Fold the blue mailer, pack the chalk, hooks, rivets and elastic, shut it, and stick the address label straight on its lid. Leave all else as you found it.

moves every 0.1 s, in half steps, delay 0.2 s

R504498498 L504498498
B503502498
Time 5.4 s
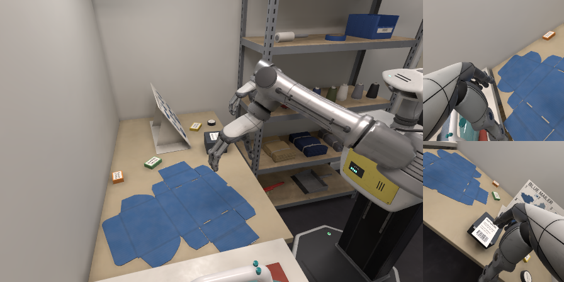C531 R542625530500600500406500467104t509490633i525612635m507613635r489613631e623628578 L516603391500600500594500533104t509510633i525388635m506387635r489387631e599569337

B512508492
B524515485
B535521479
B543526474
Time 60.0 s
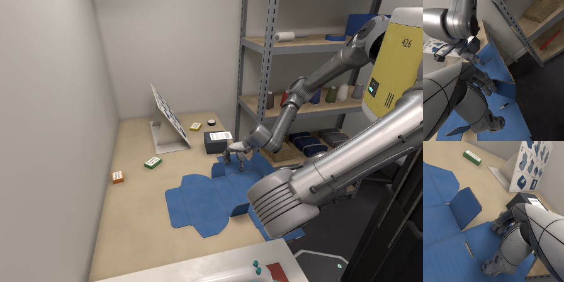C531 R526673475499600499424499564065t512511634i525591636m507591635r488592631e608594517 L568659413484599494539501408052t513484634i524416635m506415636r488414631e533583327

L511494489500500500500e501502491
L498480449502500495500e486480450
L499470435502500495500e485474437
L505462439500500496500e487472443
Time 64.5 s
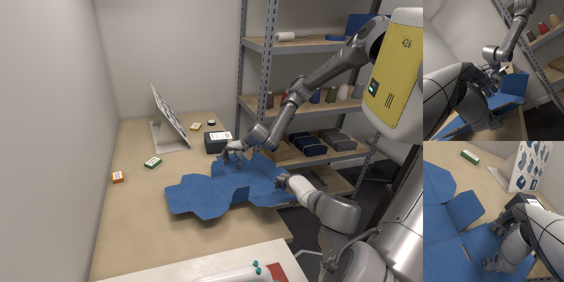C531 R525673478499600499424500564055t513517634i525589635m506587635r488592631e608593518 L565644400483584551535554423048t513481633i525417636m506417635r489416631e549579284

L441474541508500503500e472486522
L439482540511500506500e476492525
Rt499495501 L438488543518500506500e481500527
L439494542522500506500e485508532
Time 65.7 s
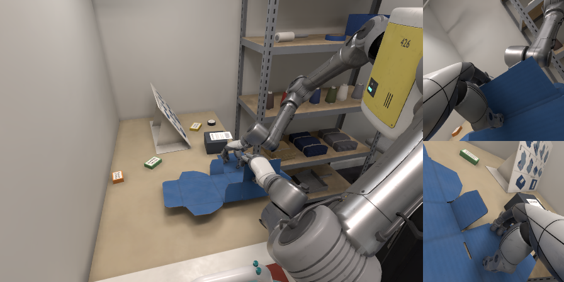C531 R525673479499600499424499565055t513518633i525590635m506589635r488592631e608593518 L538637418479575563532566432043t514478634i525419636m506418635r489416632e538576297

L480500467468500490500e465434499
L475504471468500490500r500499500e461430510
L475506471468500490500e457426522
L473506470468500490500e454418530
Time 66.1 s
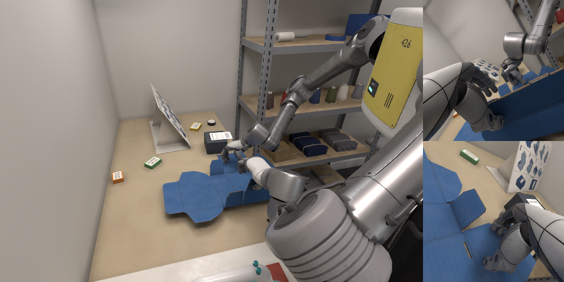C531 R525673479499600499424499565055t513519633i525590635m506589635r488592631e608593518 L535637409486589543537545418049t513483634i525417636m506417635r489417632e534564293

L477504475475500493500t500499501
L488500487486500497500
Lt500499500
L503498501
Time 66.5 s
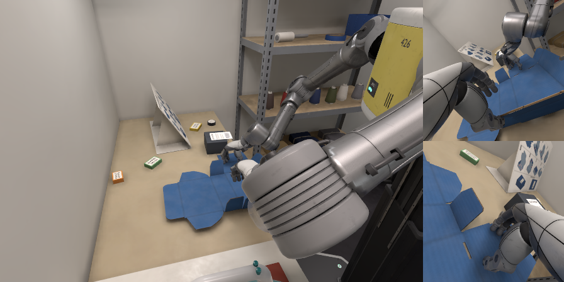C531 R525673479499600499424499565055t513519633i525590635m506589635r488592631e608593518 L530639402492597524539525411049t513483634i525417636m506417635r489416631e526549297

L503500501
hold
R508508499t500502500i500492500m501493500r500487500 L503500503500498500500t500498500i500502500m500502500r500502500
R508472499t501515498i499485499m501489499e498488512 L516500513504486498500t501495500i500506500m500505500r500505500
R504430498500502500500t502529493i499478497m500485498e493472525 L529500523505474496500t501492500m500508500r500509500
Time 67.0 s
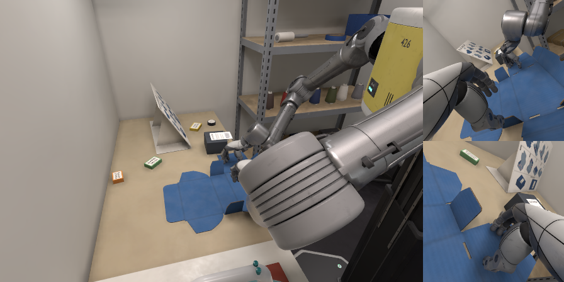C531 R525673479499600499424499565055t513519633i525590635m506589635r488592631e608593518 L530639402492597523539524411049t513482634i525417636m506417635r489416631e525548298

R490408496496510500500t504538487i498477494m499486497r500496500e481472517 L537498526505470496500t501496500i500506500m500505500r500505500
R478414489493518499500t502529489i499481495m500487498r500495500e470482501 L538498523505470496500t501496500i500506500m500505500r500505500
R467436483490526497500t496480507i501508503m500503502r500498500e458496483 L538500523506470498500t501496500m500504500r500504500
R461460479490532496500m500505503r500498500e453508470 L536502524506468498500
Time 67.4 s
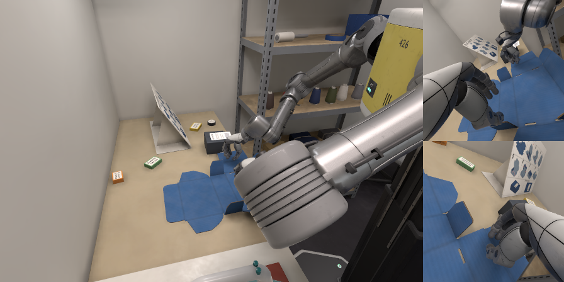C531 R524661478499600498426500567007t519547627i524566632m506574633r488578631e607589522 L535639406492597524553525419035t514475634i525423636m506424635r489424632e525554302

R460472482490532496500 L533502523505470496500t500492498i500505498m500502499
R478484488495518498500 L521500515504482498500t500499500i500500499m501500500
Li500499500m500499500
R504498498500500500500 Lm500499501
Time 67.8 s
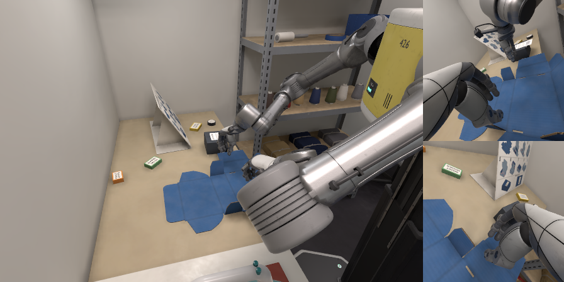C531 R516651475499599490443508581029t515529634i525573635m506575635r488575631e598590517 L542639412489596526571525435025t515470634i525429635m506428635r489427631e527566309

Li500499501
hold
hold
R493494494497506499500 L507498501502494499500
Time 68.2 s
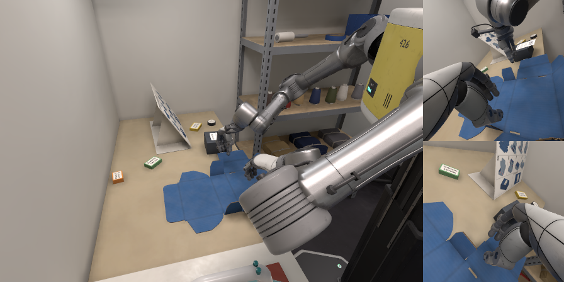C531 R515650474500599489444509583031t515527634i525574635m506575635r488575631e597590516 L543639412488596526573526437027t515471634i525428635m507427636r489428631e528569310

R485490489496514500500 L516498507501488497500
R474488485493522499500 L525498514503480497500
R465488482490530497500 L530500520505474496500
R468508479490528497500 L523500514504480498500e517540530
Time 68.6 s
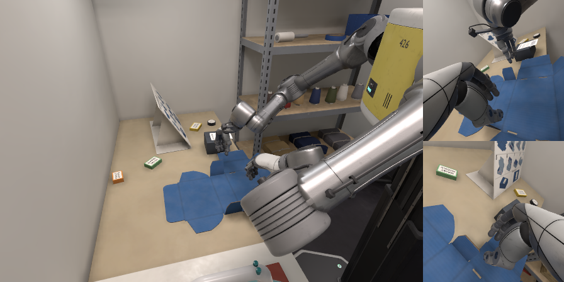C531 R513649473499599487451511586031t515527634i525574635m506575635r488575631e595591514 L545639414488596526577526442027t515471634i525428636m507427636r489428631e529571311

R476538478493520499500 L511500506
R486548482496512500500 L504500500500498500500
R497542486e492512480
R503538490e495508487
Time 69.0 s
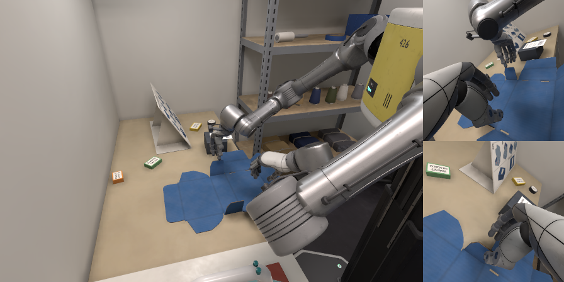C531 R506654468498598480467518593031t515527634i525574635m506575635r488575631e589594505 L548639416486595527583526451027t515471634i525428636m507427636r489428631e532579317

R501536493
R502524495
R503508497
hold
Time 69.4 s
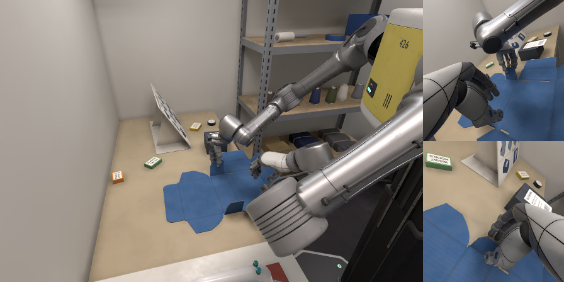C531 R505662466498598480468519593031t515527634i525574635m506575635r488575631e589597501 L548639416486595527584525452027t515471634i525428636m507427636r489428631e532580317

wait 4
L504498498
hold
hold
L502498499
R502496499
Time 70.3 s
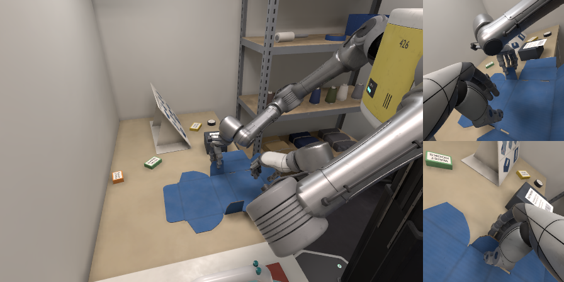C531 R506663466498598480468519593031t515527634i525574635m506575635r488575631e589597501 L548639416486595527584525451027t515471634i525428636m507427636r489428631e532580317

Re494506500 Le494500500
Re493514503 L502496499e492508501
Re493520505 Le491514499
Re493522505 Le489516500
Re492526506 Le489518500
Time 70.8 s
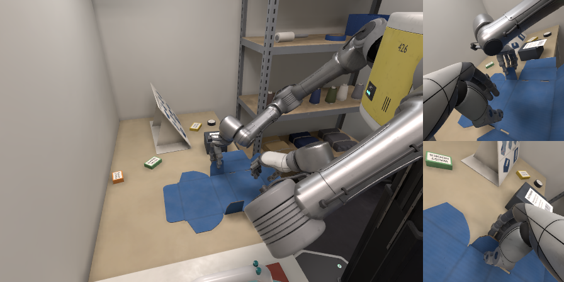C531 R506663466498598480468518593031t515527634i525574635m506575635r488575631e589599502 L548639416487595527584525451027t515471634i525428636m507427636r489428631e531581317

Re492528506 Le488520503
Re490526506 L502498499e488518503
Re491522504 Le490516502
Re490520502 L502500499e492514501
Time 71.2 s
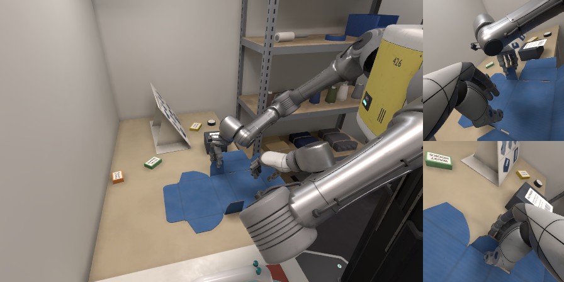C531 R506663466498598480468518593031t515527634i525574635m506575635r488575631e588605503 L548638416487595527584525452027t515471634i525428636m507427636r489428631e529585317

R501500497e492514501 Le494510500
Re493508499 L503500501
hold
hold
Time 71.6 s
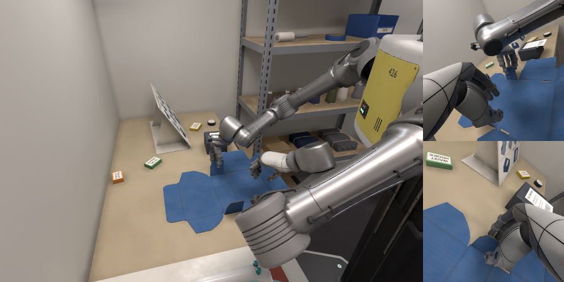C531 R505663466498598480468518593031t515527634i525574635m506575635r488575631e587609505 L548639416487595527584525451027t515471634i525428636m507427636r489428631e528589318

hold
Re487482512
Re473454528
Re462436535
Re461430531
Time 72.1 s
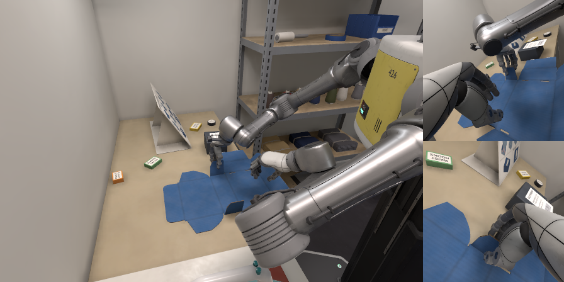C531 R505663466498598480468518593031t515527634i525574635m506575635r488575631e586608506 L548639416487595527584525451027t515471634i525428636m507427636r489428631e528589318

Re459428526
Re462434518
hold
Re490486502
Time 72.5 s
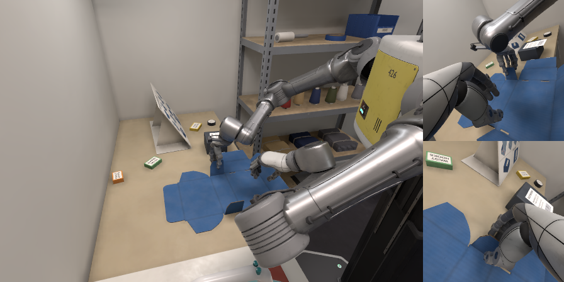C531 R505663466497598480468518593031t515527634i525574635m506575635r488575631e578593513 L548639416486595527584525451027t515471634i525428636m507427636r489428631e528589318

hold
hold
hold
R502498499
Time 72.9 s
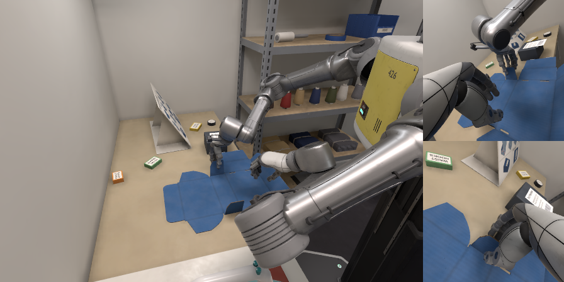C531 R506663466498598480468518593031t515527634i525574635m506575635r488575631e575588514 L548639416487595527584525451027t515471634i525428636m507427636r489428631e527590318

B500499501
R503498501 L499498498500502500500 B499498503
R503498503500502500500 B498497505
R504498505500504500500 L500498500500504500500 B498495507
R505498507500504500500 L500500500 B498494508
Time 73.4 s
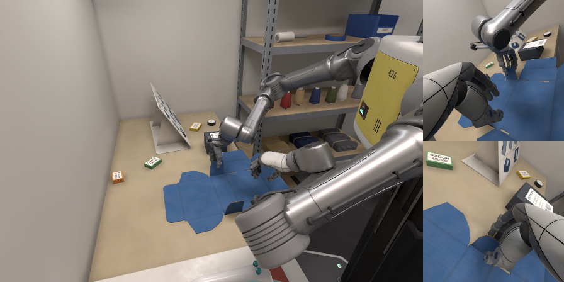C531 R505663466498598480468519593031t515527634i525574635m506575635r488575631e575588515 L548639416487595527584525451027t515471634i525428636m507427636r489428631e528589318

R505500507500504500500 L496500502500504500500 B498493510
R505500507500504500500 L494498500500504500500 B497492512
R504498509500504500500 L494498500500506500500 B496491513
R506496510500506500500 L496498502501506502500 B496490515
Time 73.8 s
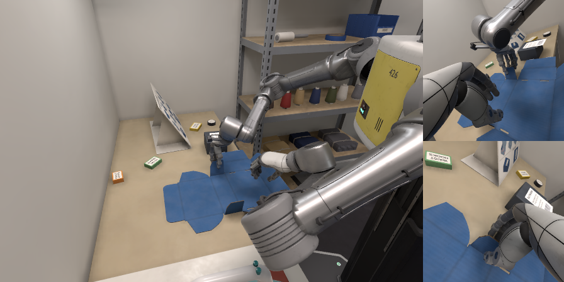C531 R506663466498598480468519593031t515527634i525574635m506575635r488575631e574588516 L549639416487595527584525451027t515471634i525428636m507427636r489428631e531588316

R506496510500508500500 L496498502501506502500 B496489516
R505498511500508500500 L494498500500508500500 B496488517
R505500513500508500500 L494498500500508500500 B495487518
R508498514500508500500 L492500501500508500500 B495486520
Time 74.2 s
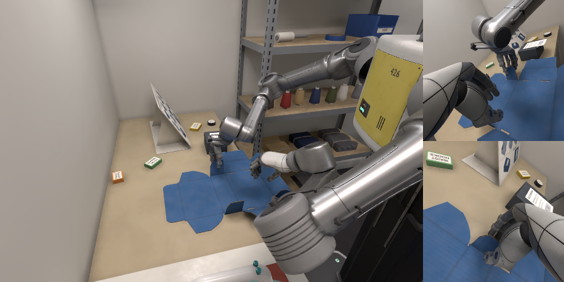C531 R506663466498598479468519593031t515527634i525574635m506575635r488575631e572589517 L548639416486595527583526451027t515471634i525428636m507427636r489428631e536585313

R510498513501508502500 L493498503500508500500e493476492 B495486521
R508498514501508502500 L492498501502508499500e493474492 B495486521
R506500515502508499500 L491500499502508499500e495478489 B494485521
R507498512502508499500 L492498501500508500500e497484488 B494484522
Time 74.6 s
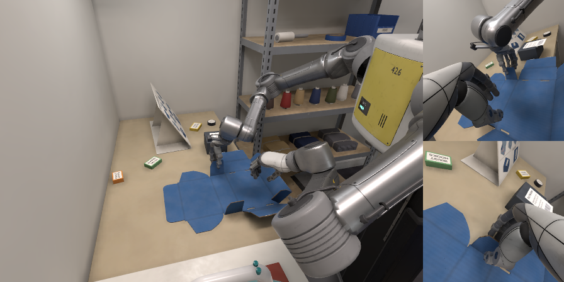C531 R506663466498598480469519593031t515527634i525574635m506575635r488575631e569589520 L548639416486595526583526451027t515471634i525428636m507427636r489428631e543581311

R508496514500508500500 L493496503500510500500e498482490 B494485522
R507498517500508500500 L492498501500510500500e497480493 B494485522
R506498515500510500500 L491500499500508500500 B494484523
R508498514500510500500 L492498501500508500500 B495484523
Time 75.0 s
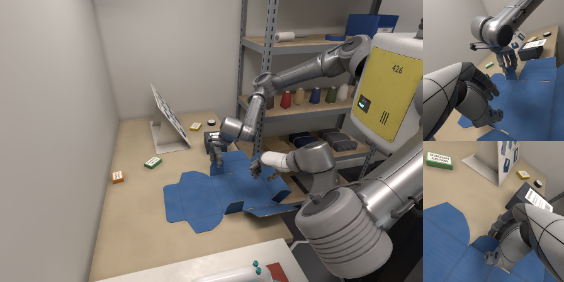C531 R506663466498598480468518593031t515527634i525574635m506575635r488575631e566589522 L548639416487595527583525451027t515471634i525428636m507427636r489428631e552577308

R509500516500508500500 L491498504500508500500 B495485522
R506500515500508500500 L490498502500508500500 B495486521
R507498512500508500500 L493498499500508500500 B494486520
R507496512500508500500 L493498499502508499500 B495486520
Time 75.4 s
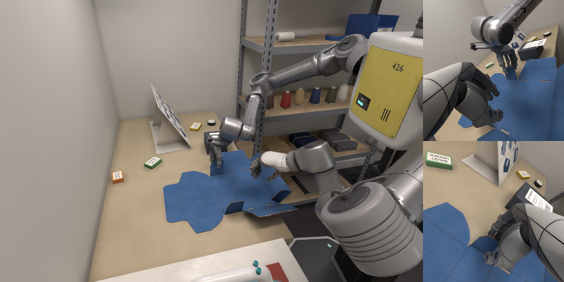C531 R505663466498598480468518593031t515527634i525574635m506575635r488575631e562589524 L548639416486596526584525451027t515471634i525428636m507427636r489428631e561574307

R507498512500508500500 L494498500502508499500 B495487519
R506498510500506500500 L494498502500508500500 B495488518
R506498510500506500500e499494503 L494500500501506502500 B496488516
R506498510500506500500 L494500500501506502500 B496489515
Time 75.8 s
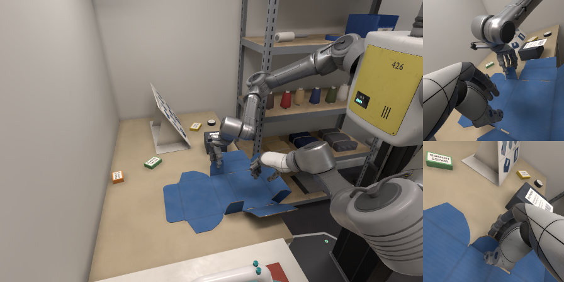C531 R505663466498598480468519593031t515527634i525574635m506575635r488575631e559590526 L548639416487595527584525452027t515471634i525428636m507427636r489428631e570571306

R504498509500506500500 L494498502500506500500 B496491514
R505498507 L498498501500504500500 B497492513
R505498507502504499500 L499498498500504500500 B497492511
R504498505502504499500 L497498499500504500500 B498493509
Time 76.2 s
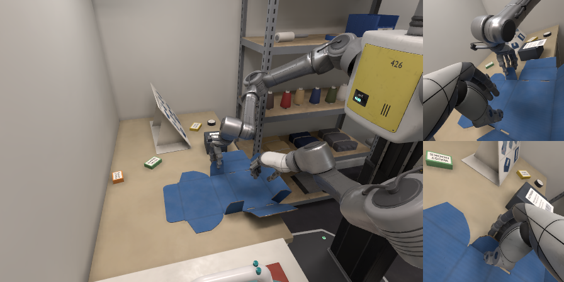C531 R505663466498598479468519593031t515527634i525574635m506575635r488575631e556589528 L548639416486595527583526451027t515471634i525428636m507427636r489428631e576570307

R504498505500504500500 L498498501 B498495507
L497500499500502500500 B498497505
R503498501 B499498504
hold
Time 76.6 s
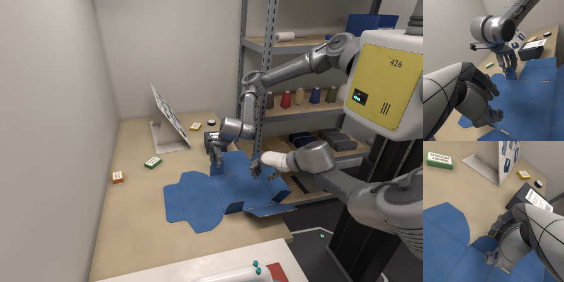C531 R505663466498598480468518593031t515527634i525574635m506575635r488575631e554589528 L548639416486595527584526451027t515471634i525428636m507427636r489428631e580569307

hold
hold
hold
Rt500501500i500501500
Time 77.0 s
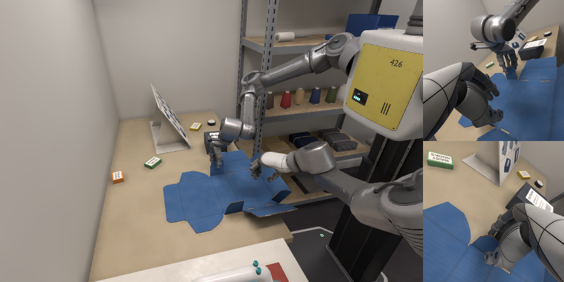C531 R505663466498598480468519593031t515527634i525574635m506575635r488575631e554589528 L548639416486595527584525452027t515471634i525428636m507427636r489428631e581568307

Rt501504500i500498500m500497500r500497500
Rt501505500i500497500m500496500r500496500
Rt501504500i500497500m500496500r500496500
Rt501503500i500497500m500496500r500496500
Rt500503500i500497500m500496500r500496500
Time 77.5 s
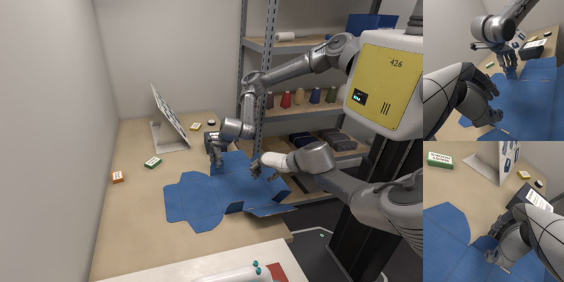C531 R505663466498598480468519593024t515531634i525572635m506571635r488572631e554589528 L548639416486595527584525452027t515471634i525428636m507427636r489428631e581568307

Rt500503500i500497500m500496500r500496500
Rt500503500i500496500m500496500r500496500
Rt501503500m500496500r500496500
Rt501503500i500496500m500495500r500496500
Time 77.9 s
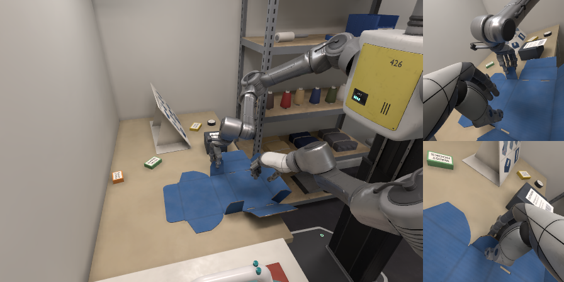C531 R505663466498598480468519593017t516535634i525568635m506566635r488567631e554589528 L548639416486595527584525452027t515471634i525428636m507427636r489428631e581568307

Rt501503500i500496500m500495500r500496500
Rt500503500i500496500m500495500r500496500
Rt500503500i500496500m500495500r500496500
Rt500503500i500496500m500495500r500496500
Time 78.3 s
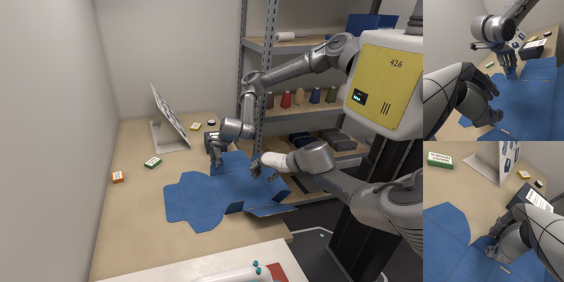C531 R505663466498598480468519593007t517538634i525563635m506560635r488561631e554589528 L548639416486595527584525452027t515471634i525428636m507427636r489428631e581568307

Rt501503500i500496500r500496500
Rt500499500i500496500m500500499
Rt500501500i500499500m500499499r500497500
Rt501514495i499494497m500495498r500496500
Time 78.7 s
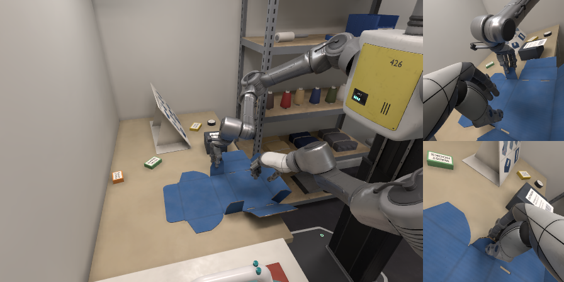C531 R505663466498598480468519593001t517540634i525558635m506556636r488556631e554589528 L548639416486595527584525452027t515471634i525428636m507427636r489428631e581568307

Rt503527488i497488494m500492496
Rt504533484i497484492m500490495r501495498
Rt504531485m499490495r501494497
Rt503530486
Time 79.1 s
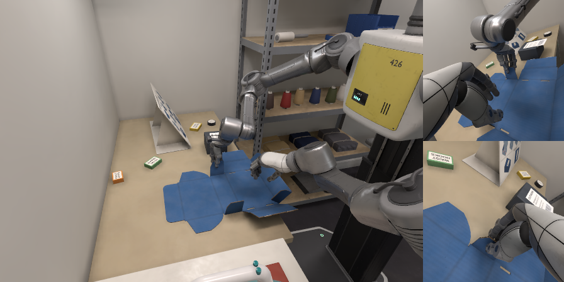C531 R505663466499598480468519593000t517543633i524557635m507556635r488554632e554589528 L548639416486595527584525452027t515471634i525428636m507427636r489428631e581568307

Rt503531485
Rt504531485i495486493 L487500499
Rt504531485 L464504497
R484498493503500501500t504531485 L450508494
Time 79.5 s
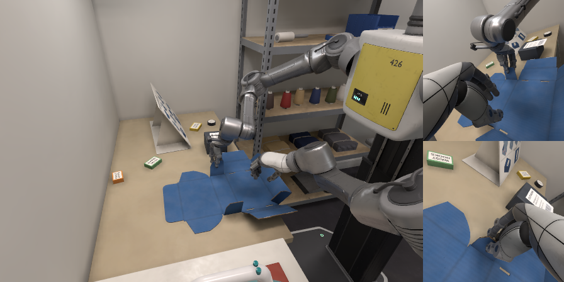C531 R505663466499598480468519593000t517542634i527556634m506555635r489553631e554589528 L548639416486595527584525452027t515471634i525428636m507427636r489428631e581568307

R454498482505500502500t504531485i495485493 L446508494e489490509
R436496475505502502500t504531485 L446508494e487492512
R432496472505502502500t504531485 L448508495e489496511
R433496473508500503500t504531485 L448506495e488498513
